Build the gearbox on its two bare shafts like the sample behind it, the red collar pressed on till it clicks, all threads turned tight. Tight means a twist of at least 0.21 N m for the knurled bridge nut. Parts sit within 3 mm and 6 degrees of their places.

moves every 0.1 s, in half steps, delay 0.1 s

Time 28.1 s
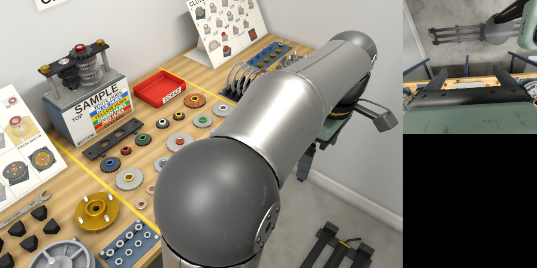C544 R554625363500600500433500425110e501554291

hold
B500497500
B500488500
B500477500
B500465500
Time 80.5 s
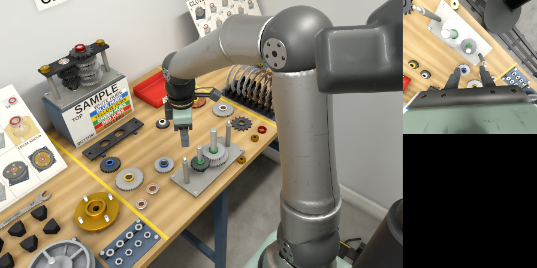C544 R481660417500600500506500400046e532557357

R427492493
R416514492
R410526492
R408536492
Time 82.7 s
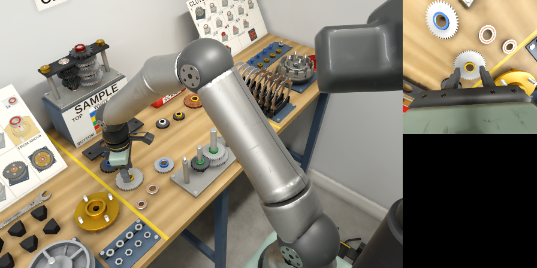C544 R438696413500600500506500400046e498580379

R500514500
hold
hold
R500500500500500500472
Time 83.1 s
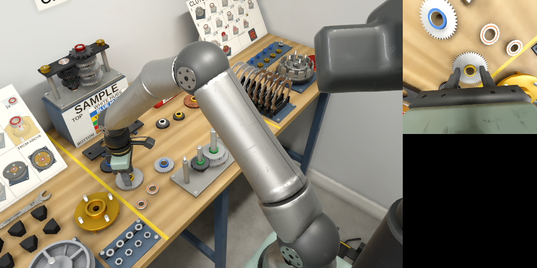C544 R438699413500600500506500400046e498581380

hold
hold
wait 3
R504486501
R514470504
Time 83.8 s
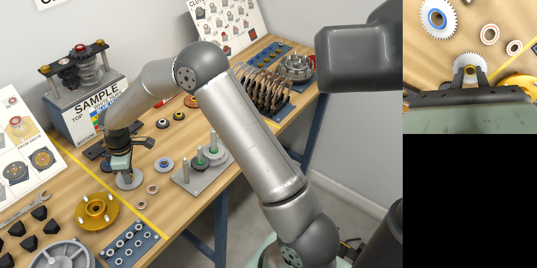C544 R438699413500600500506500400029e498580380

R534446509
R555430515
R570428519
R577432521
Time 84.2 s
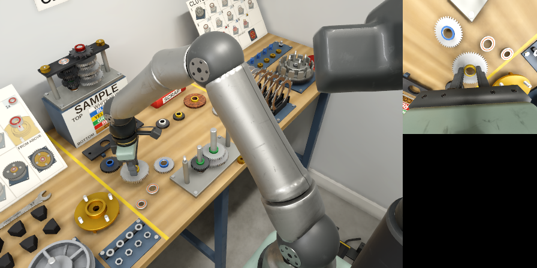C544 R447687415500600500506500400029e509571376

R579436520
R579436520
R580438522
R582440521
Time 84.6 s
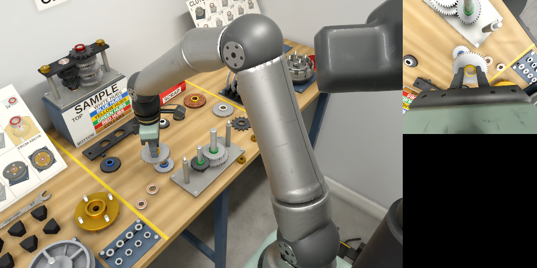C544 R465673420500600500506500400029e523563369

R584446523
R589454524
R593466524
R593476524
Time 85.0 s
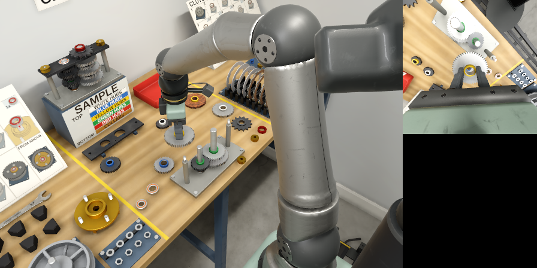C544 R484662425500600500506500400029e533558362

R584484523
R572494518
R548504513
R525510507
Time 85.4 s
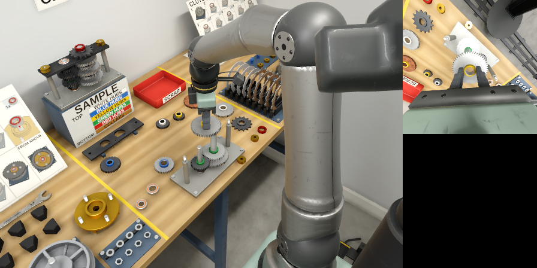C544 R502660430500600500506500400029e538557360

R509506503
hold
R500498500
hold
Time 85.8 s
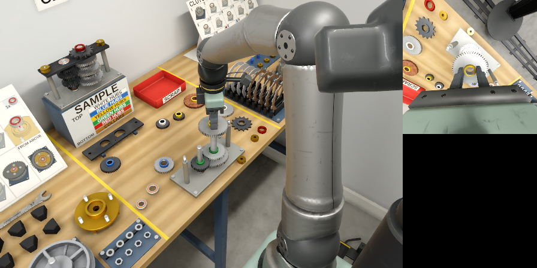C544 R504661431500600500506500400029e538557360

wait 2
R499504498
R501510498
R502514499
R500518500
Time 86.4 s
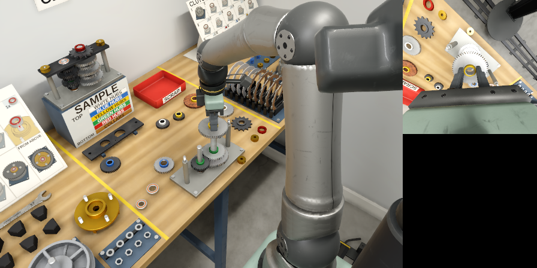C544 R504663430500600500506500400029e538557361

R500530500
R499542498
R500552500
R500558500
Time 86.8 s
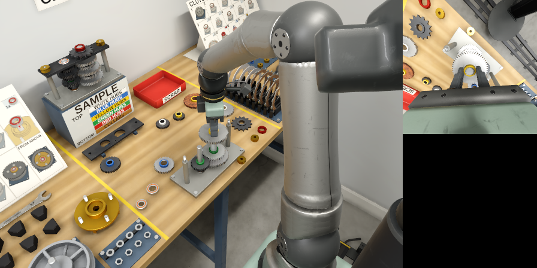C544 R504671431500600500506500400029e536559366

R500554500
R501542498
R501528498
R500520500500500500513
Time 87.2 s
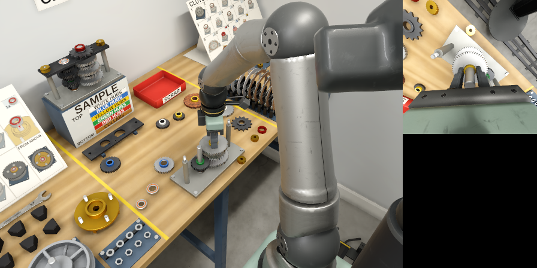C544 R504683431500600500506500400029e534562372

R499512498
R499502498
hold
hold
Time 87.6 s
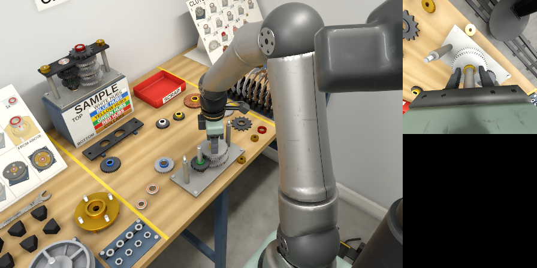C544 R504684430500600500506500400042e534562373

hold
R492488500
R482472501
R466452506
